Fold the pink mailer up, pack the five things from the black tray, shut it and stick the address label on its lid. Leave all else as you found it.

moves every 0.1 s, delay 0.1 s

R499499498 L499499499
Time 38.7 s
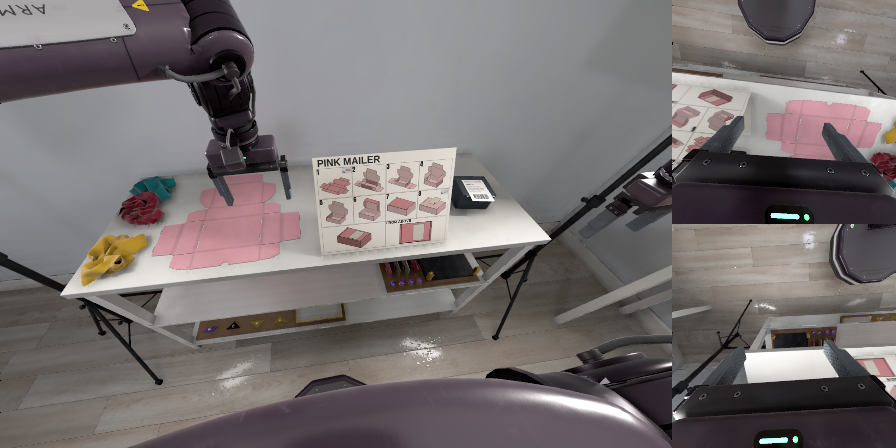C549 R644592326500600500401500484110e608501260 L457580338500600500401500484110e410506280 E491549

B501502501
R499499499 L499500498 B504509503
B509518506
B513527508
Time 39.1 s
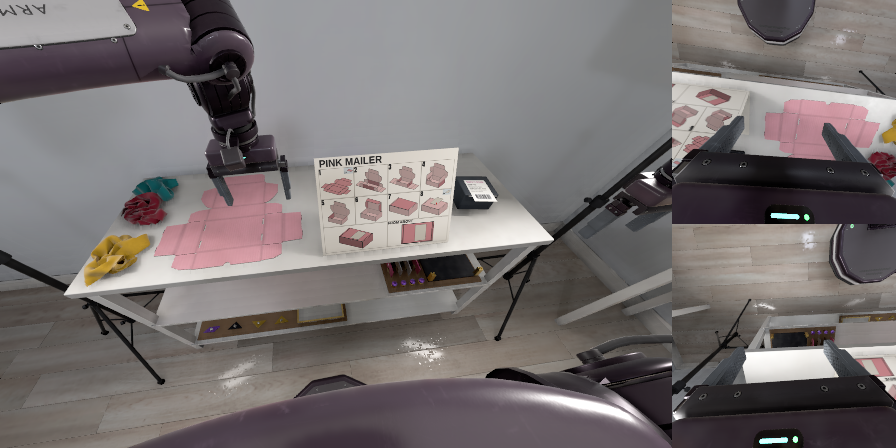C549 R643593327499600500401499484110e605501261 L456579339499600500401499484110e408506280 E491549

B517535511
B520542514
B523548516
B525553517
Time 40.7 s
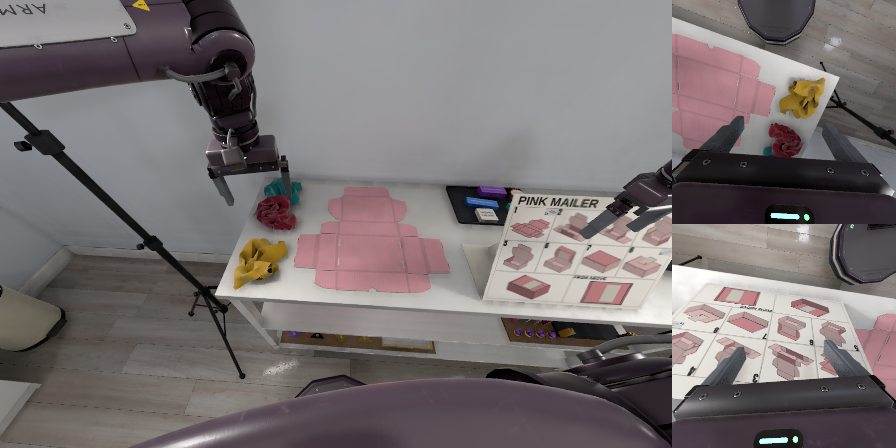C549 R645592326500600500401500484110e611501259 L457580338500600500401500484110e414506279 E491549

B504508503
hold
hold
hold
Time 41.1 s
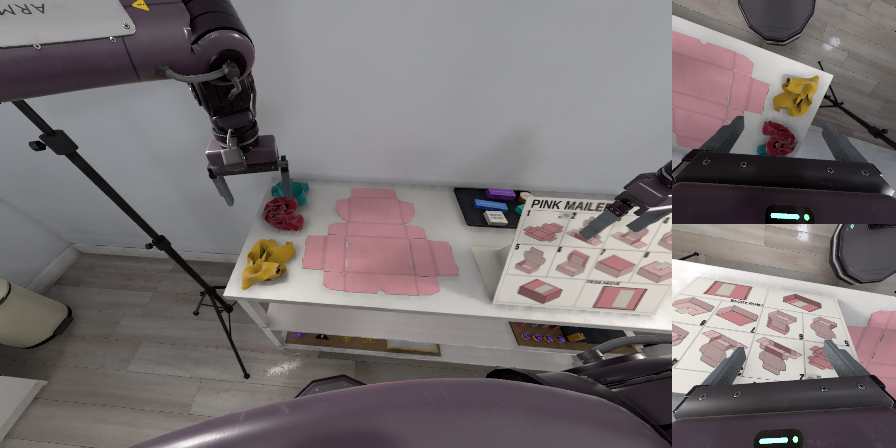C549 R645592326500600500401500484110e608501260 L457580338500600500401500484110e410506280 E491549

hold
hold
hold
hold
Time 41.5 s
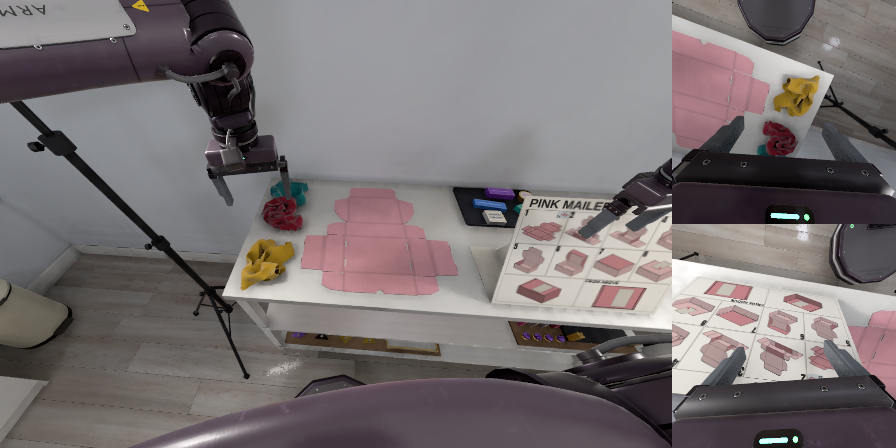C549 R644592326500600500401500484110e608501260 L456580338500600500401500484110e411506280 E491549

hold
hold
hold
E509505
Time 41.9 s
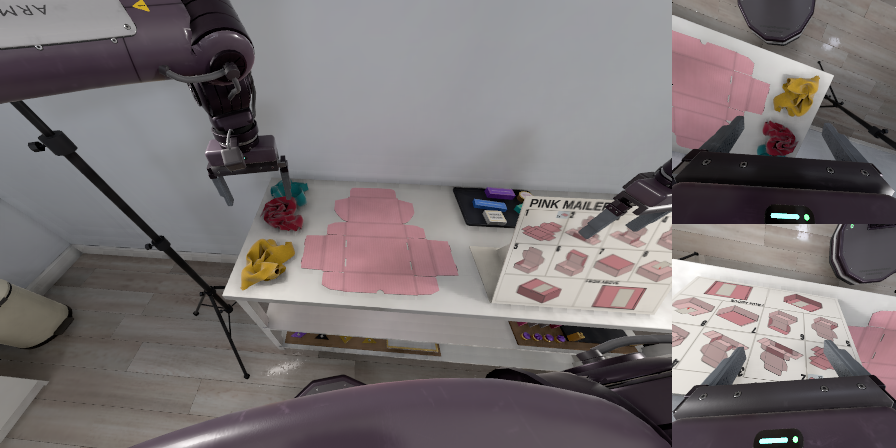C549 R644592326500600500401500484110e607501260 L456580338500600500401500484110e410506280 E491549

E526514
E539521
E536519
hold
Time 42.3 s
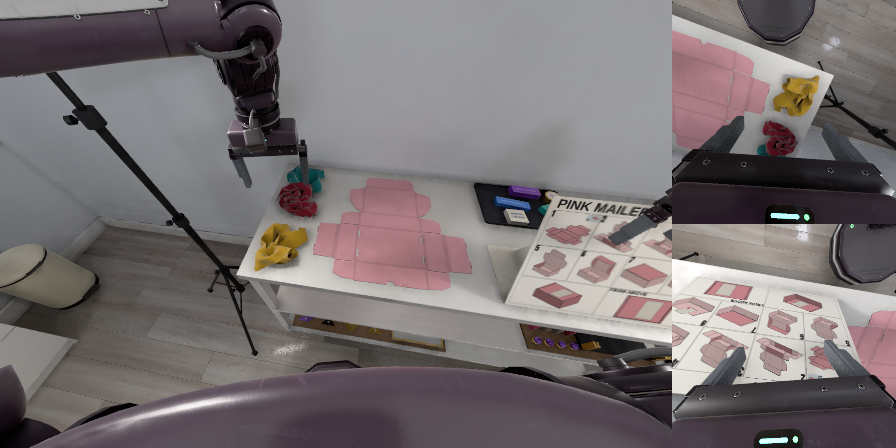C553 R654591311500600500400500494110e610500249 L468579343500600500400500494110e416505290 E497553

hold
hold
hold
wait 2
R500497502501499499494 L497499499501502500494
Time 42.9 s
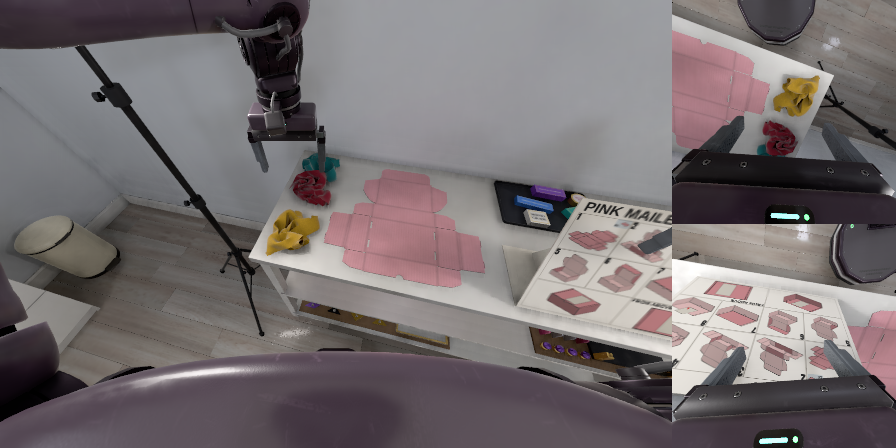C554 R658590303500600500400500500110e611499243 L474578345500600500400500500110e419504295 E500554

R504488516508493498500 L491493501503512498500e494489489
R508476532516485496500 L484487503506522496500e487480478
R510465542522480493500 L479483503508528495500e480483476
R509457547526477492500 L478483502509531496500e476492479
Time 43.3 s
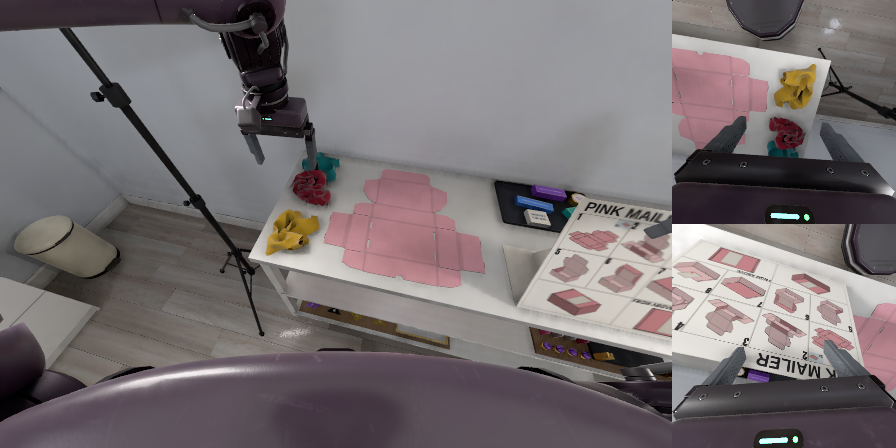C554 R660584313503599516401505485108e611499241 L470575346504600506403502523104e415499289 E500554

R507451546527476491500 L479484502510531497500e475497480
R505449543527477491500 L481484502511531498500e474500481
R501449535527477492500 L483484500512532498500e473504482
R496451527528477492500 L484486499512531499500
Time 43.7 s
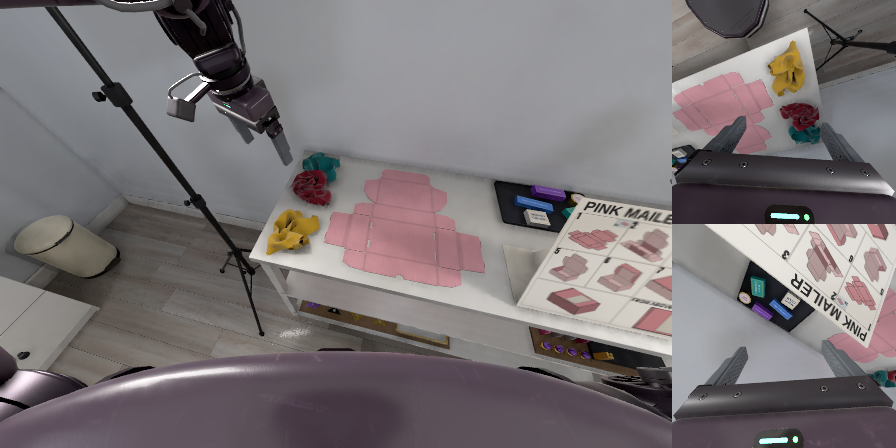C554 R664563333502584554414529458104e613502232 L462568348514598517425499566104e404497279 E500554

R489458519528476494500 L485487497513530500500
R483467512527475497500 L487487496514531501500
R473482508525474500500 L488488495515530502500e475515484
R464494507524472502500 L489489495516529503500e476518485
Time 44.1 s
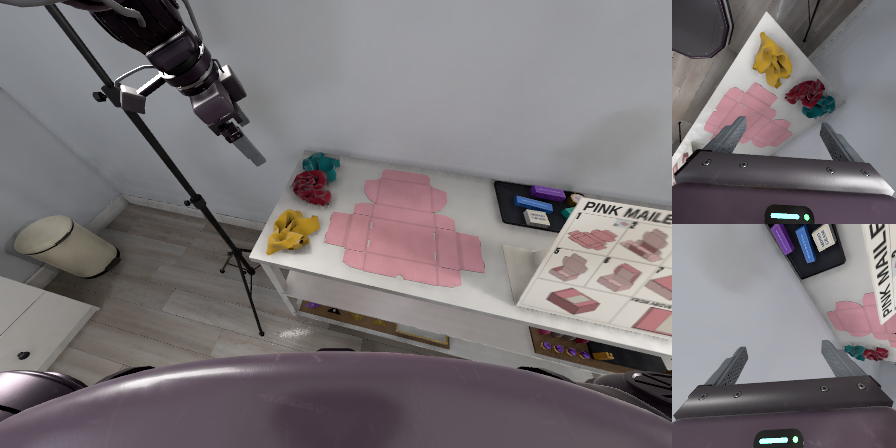C554 R659547341481556581435555447104e618512223 L456562347524593528463482591104e392501270 E500554

R453504508522471503500 L491491494516529504500e478518485
R444510509520471504500 L494492493516529504500e480520487
R435514510518470504500 L495493492517529505500e480523488
R429515511517470503500 L496495491517528506500e483520487
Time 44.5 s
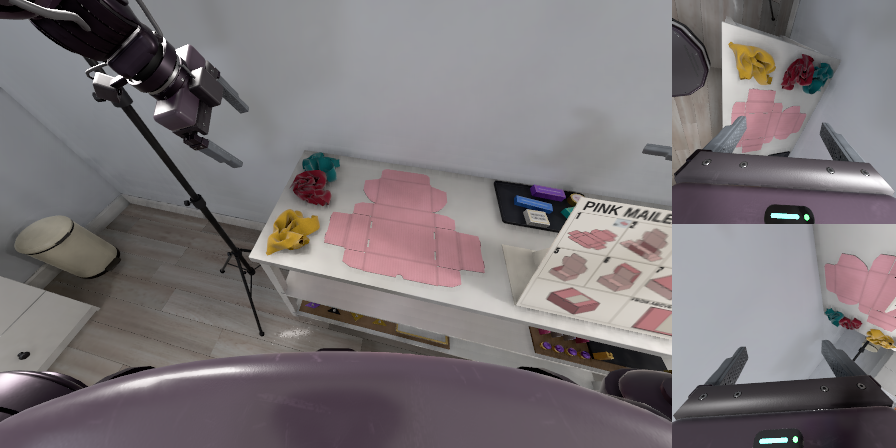C554 R637549345443528577457570443104e624529222 L453558345534587537506458591104e381509263 E500554

R426513511517470502500 L498496490517528506500e485517485
R427511510517472501500 L500497489518527506500
R434509508515477499500 L502499489516524506500
R442507505512480499500 L503500489514522506500e492517494
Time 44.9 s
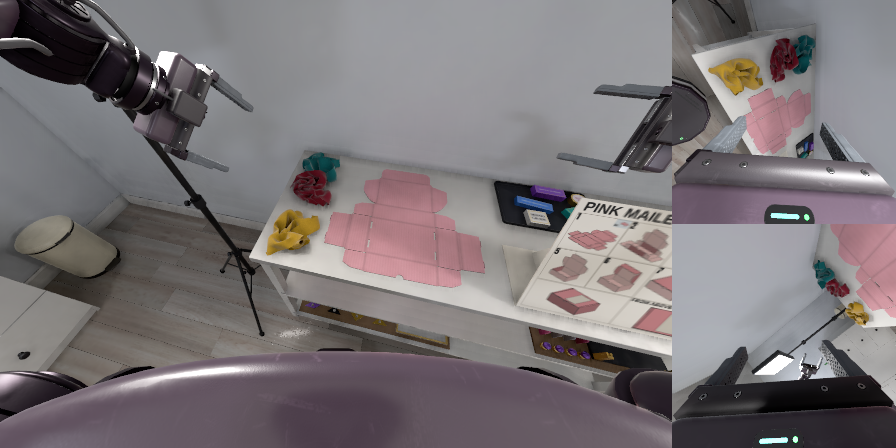C554 R605555350414510550480583449104e628541233 L453557340542579544545440566104e374518256 E500554

R444507504512481498500 L504502488514522507500
R438509504515481496500 L506505487515523508500
R431512502517481493500 L509507487516525509500
R429518501519481490500 L511510487516527509500
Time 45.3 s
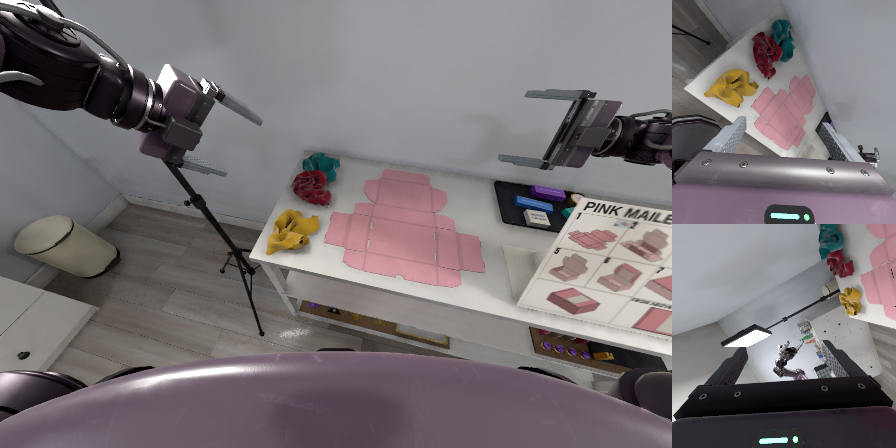C554 R579559353403506525497593464104e627551248 L456558336549575545570436531104e371525253 E500554

R432525500521482487500 L513513486514528510500
R442534501523484482500 L515518487513529510500
R455543501524486479500 L517522490511530511500
R471549500525487477500 L519527494508530511500e509484518
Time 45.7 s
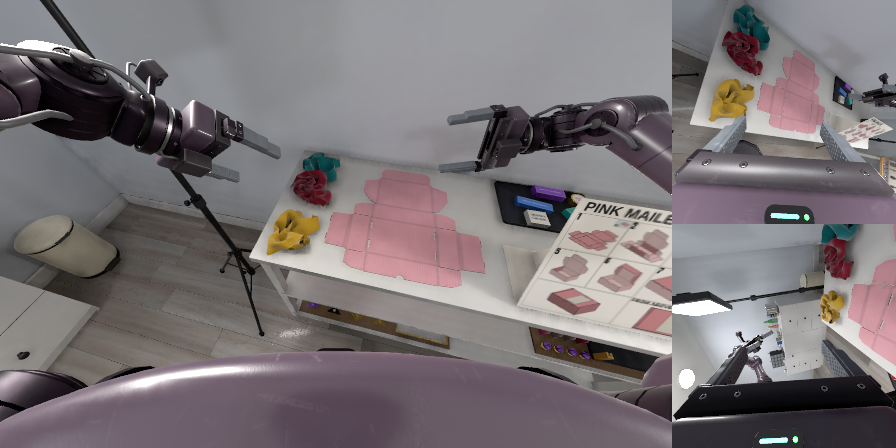C554 R552572354403524504524597498104e623549266 L462566330556574538583446484104e370529252 E500554

R486552499524488475500 L521530499506531511500
R501552498522487474500 L521534505505531511500
R512551496521486473500 L521539510503531511500
R522548494519484473500 L521544516502530512500
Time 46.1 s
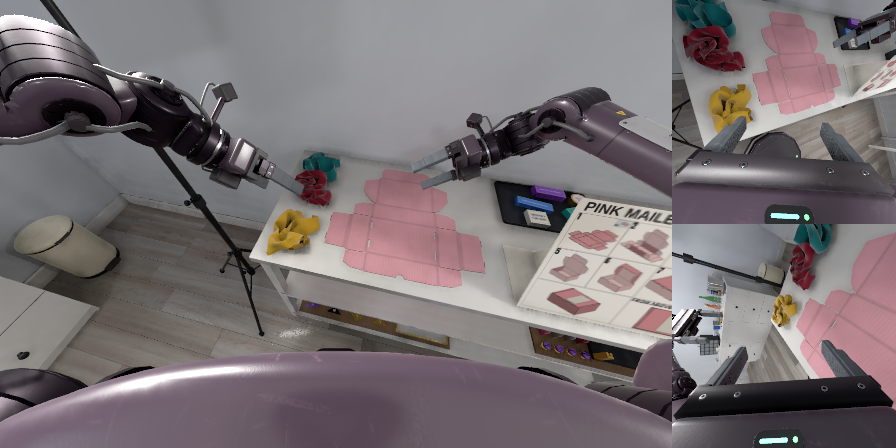C554 R548595353418558500554576538104e618543275 L471580332555582517573463443104e376521264 E500554

R530544492517482473500 L521547521501530512500e552481557
R537540491515480473500 L522549525501531512500
R542535489512478473500 L522549529503531512500e567502556
R545528487509477473500 L523548530504531512500e571511549
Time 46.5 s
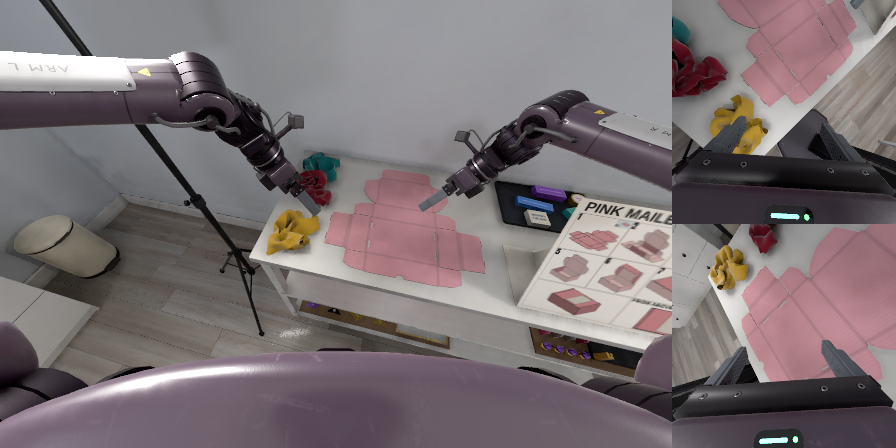C554 R562615350449586499561538569104e616538278 L481601342542591495544475414104e398513287 E500554

R548522486506475473500 L524545530506530511500e574518541
R550516484502474474500 L526539528507530510500e574523531
R549510485500474476500 L528531526508529509500e571525521
R545506486499477479500 L526521521508525508500e561525512
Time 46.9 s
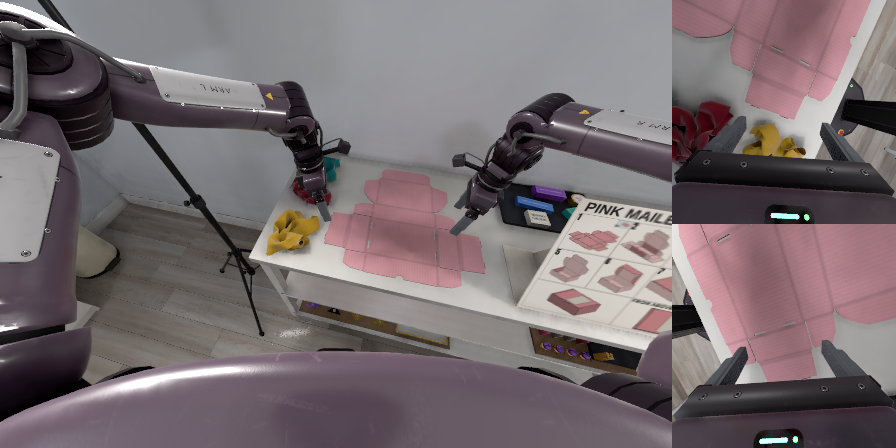C554 R584624344487599493539512591104e612532280 L492621355522597487502486401104e429520305 E500554

R535503488498482483500e492490507 L521512515507519506500e546521505
R517500493499490490500 L511505507504510503500e525513502
hold
hold
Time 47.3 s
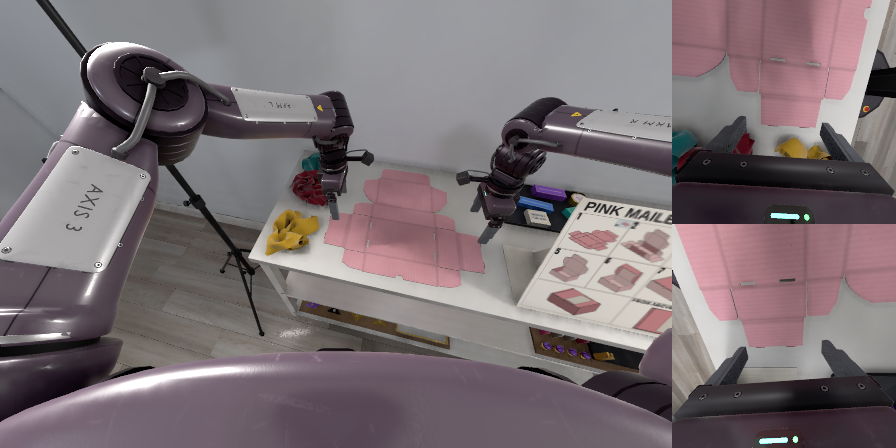C554 R596626341509599491520507598104e610528281 L500626360512599490479492402104e447528308 E500554

R498499499
hold
hold
R499499498 L499499498
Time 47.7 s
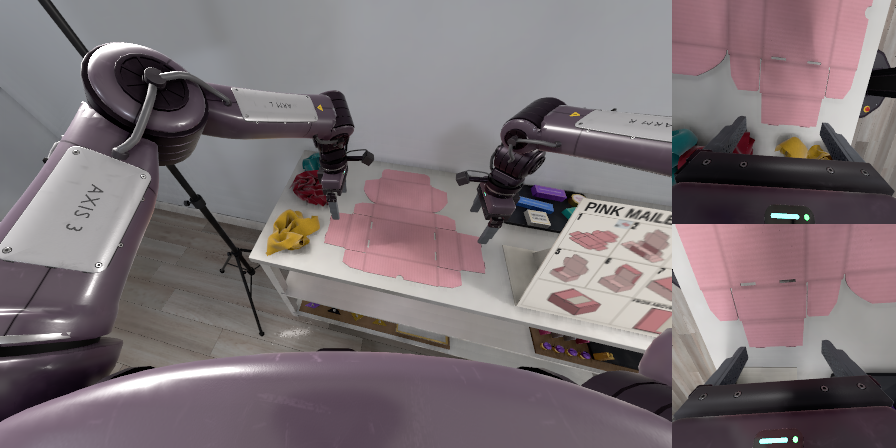C554 R596626341509599491520507598104e610528281 L500626360512599490480493402104e448528308 E500554

L498498497
hold
hold
hold
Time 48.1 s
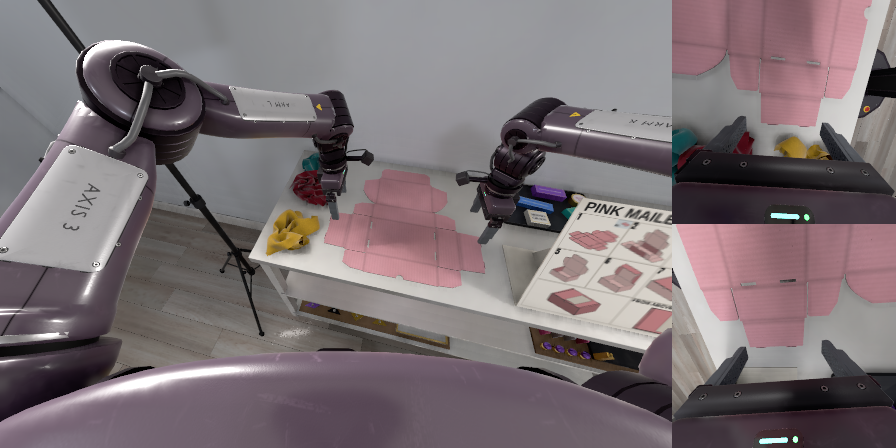C554 R596626341509599491520507598104e610528281 L500625360512599490480493402104e447527308 E500554

R501514497 L501514499
R503529496 L503529499501501500500
R505537496500501500500e501522507 L505538499e511533504
R504538496e502527505 L505539499500501499500e511538504
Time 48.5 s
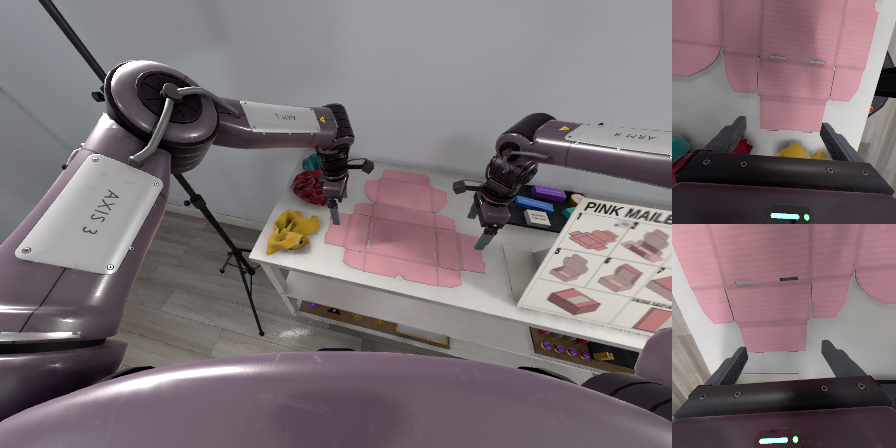C554 R597634340509599491520507598104e610530282 L501634360512599491479493402104e449531309 E500554

R502532495e501525504 L502533498e510533501
R500522496501501500500 L500523497e507523500
R499513497 L499514496501500500500
R499508498 L499508497
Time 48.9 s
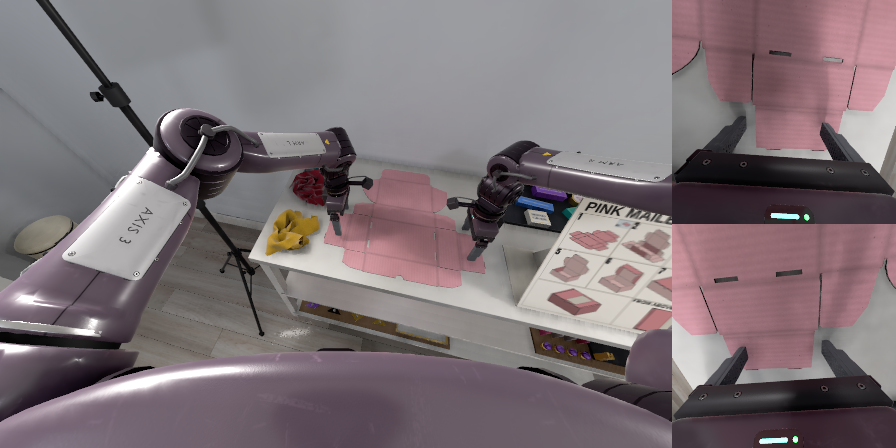C554 R598647338509599491522507597104e611540283 L502647360512599490479493403104e451544310 E500554

R499503499 L499504498
L499502499
hold
hold
R498500494 L498501494
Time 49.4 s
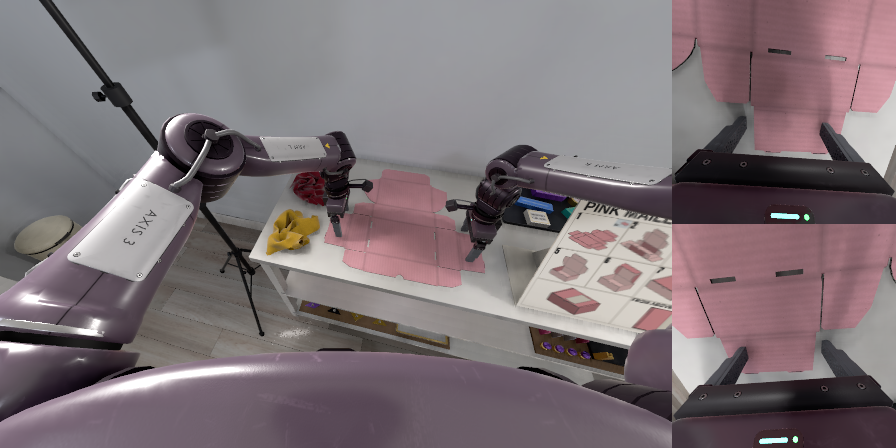C554 R598648339509599492522506597104e611541284 L502648360512599491479494403104e452545311 E500554

R497499490 L497500490
R496499484 L495499484
R495499479 L494499480
R494499474 L493500476499501500500
